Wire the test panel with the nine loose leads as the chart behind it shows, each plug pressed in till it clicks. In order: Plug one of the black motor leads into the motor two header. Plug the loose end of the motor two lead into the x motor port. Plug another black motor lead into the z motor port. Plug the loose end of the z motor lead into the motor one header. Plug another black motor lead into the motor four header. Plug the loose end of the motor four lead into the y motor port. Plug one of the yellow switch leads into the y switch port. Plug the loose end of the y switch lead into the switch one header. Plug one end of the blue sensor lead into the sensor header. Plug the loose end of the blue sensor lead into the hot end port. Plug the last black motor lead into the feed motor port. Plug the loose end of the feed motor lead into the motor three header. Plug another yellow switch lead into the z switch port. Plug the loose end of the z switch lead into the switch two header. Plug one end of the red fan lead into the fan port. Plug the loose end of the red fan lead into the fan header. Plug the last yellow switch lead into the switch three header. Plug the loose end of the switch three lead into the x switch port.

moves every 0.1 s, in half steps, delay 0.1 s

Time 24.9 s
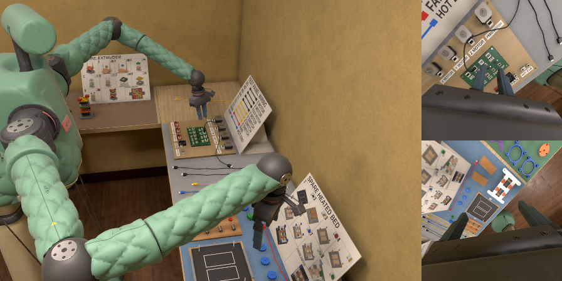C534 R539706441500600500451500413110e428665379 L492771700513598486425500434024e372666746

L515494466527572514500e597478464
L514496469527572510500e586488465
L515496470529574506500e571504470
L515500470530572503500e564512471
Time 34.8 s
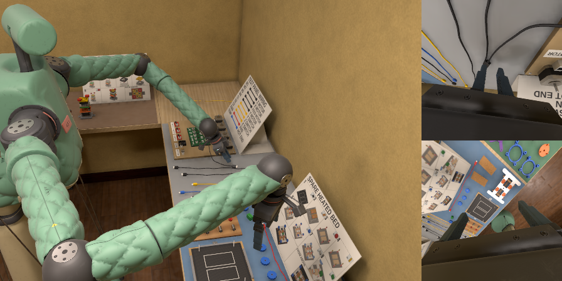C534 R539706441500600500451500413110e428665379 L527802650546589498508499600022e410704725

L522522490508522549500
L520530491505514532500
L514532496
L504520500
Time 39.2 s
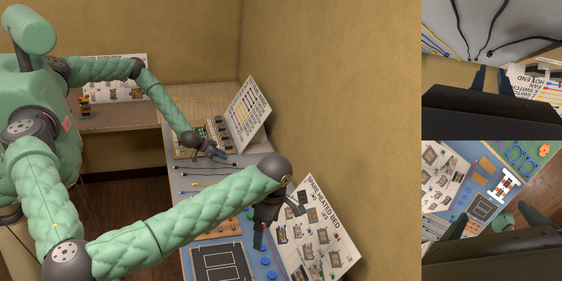C534 R539706441500600500451500413110e428665379 L522797651581557515483499598026e399713728

L538518505498536501500
L540522504498540501500
L535528505499534498500
L524528502499522498500
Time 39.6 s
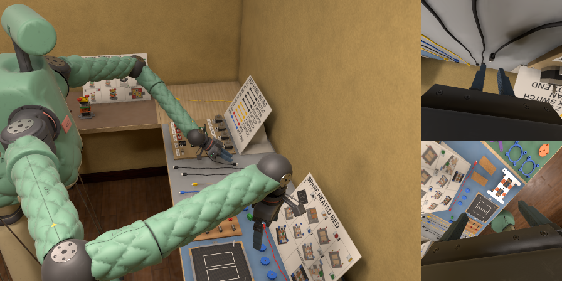C534 R539706441500600500451500413110e428665379 L530802652582558495507500600026e400710729

L514528501
L508520502
L502508508
L500498512500500500500
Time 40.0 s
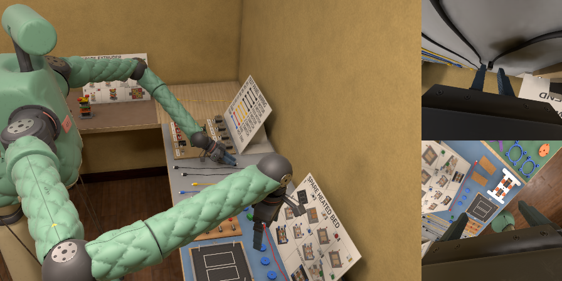C534 R539706441500600500451500413110e428665379 L534807652581557489514500599026e402712727

L499494514
L499492514
L499492514
L500494512
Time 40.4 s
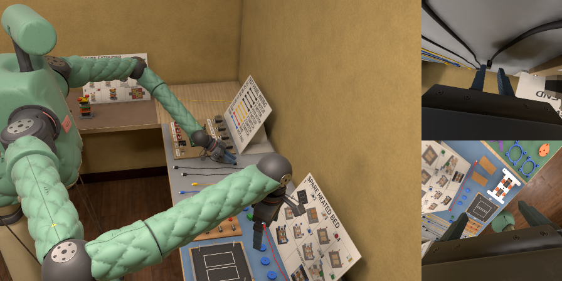C534 R539706441500600500451500413110e428665379 L534806655581557489514500599026e401711728

L500496512
L499498514
L499500514
L498494513
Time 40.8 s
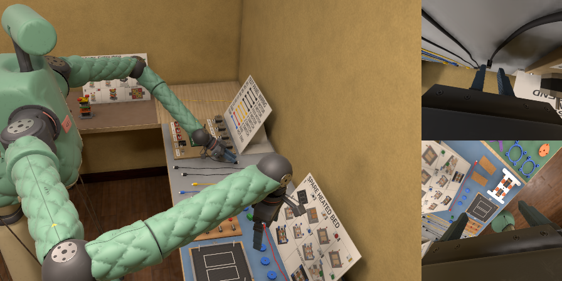C534 R539706441500600500451500413110e428665379 L534806658581557489514500599026e401711728

L492480507
L482466501500498500500
L462460495500494500500
L450464490500492500500
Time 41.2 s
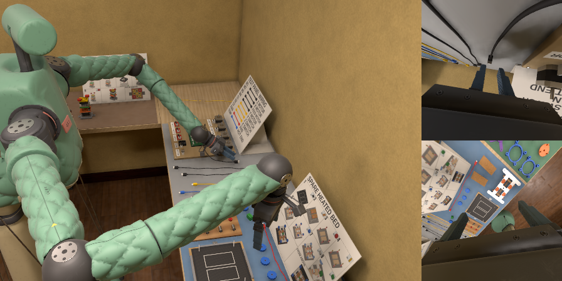C534 R539706441500600500451500413110e428665379 L532802659581557490512500599026e399708730

L452472489500494500500
L465482492500496500500
L484490496
hold
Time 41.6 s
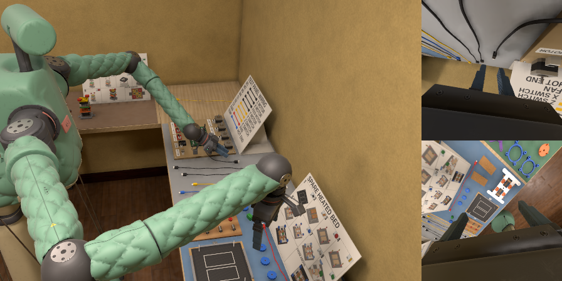C534 R539706440500600500451500413110e428665379 L524797656582557493508500600026e394706733

hold
hold
L516510504500500500495e528506484
L537524504e542516473
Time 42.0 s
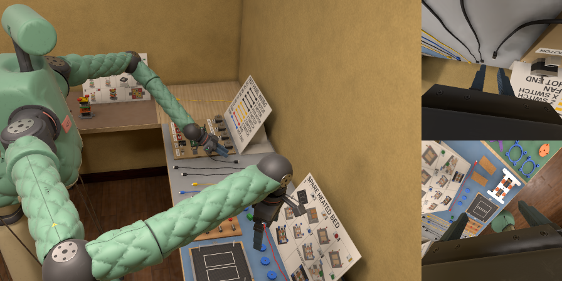C534 R539706441500600500451500413110e428665379 L524797656582557493508500600026e394706733

L550538503e551526465
L549546504499498498500e548534463
L536542502e538534466
L520534502
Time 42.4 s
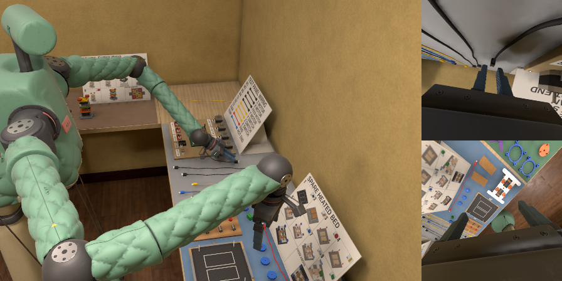C534 R539706441500600500451500413110e428665379 L534806657582557494508500600021e401710728

L505518501500500500500
hold
hold
hold
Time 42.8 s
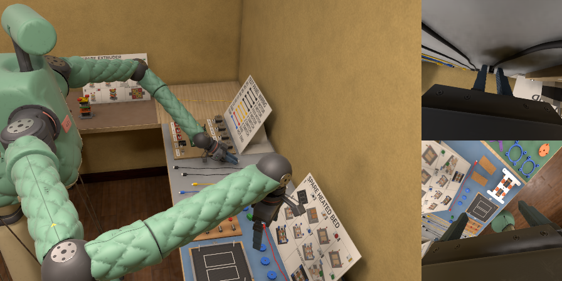C534 R539706441500600500451500413110e428665379 L536809657582557494508500600021e403713726

L498500501500500500479
hold
hold
hold
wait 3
